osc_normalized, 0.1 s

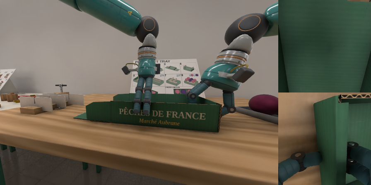R 476 -106 19, -1 33 -94, -1 94 33, 7, tips 0 -12 128, 12 12 130, -12 12 130. L 486 60 38, 0 -1 -100, 100 1 0, 126, tips 0 102 125, 12 -101 130, -12 -101 129. Base. Camera 179 20 116, 97 21 -12, 21 -98 0

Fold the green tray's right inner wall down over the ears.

[0.003, -0.003, 0.000, -0.019, -0.002, 0.000, 1.00, 0.000, -0.010, 0.006, 0.000, 0.007, 0.003, 0.000, 0.007, 0.003, 0.001, -0.001, 0.003, 0.000, 0.000, 0.000, -1.00, 0.000, 0.000, 0.000, 0.000, -0.006, -0.006, 0.000, 0.000, 0.000, 0.000, 0.000, 0.000]
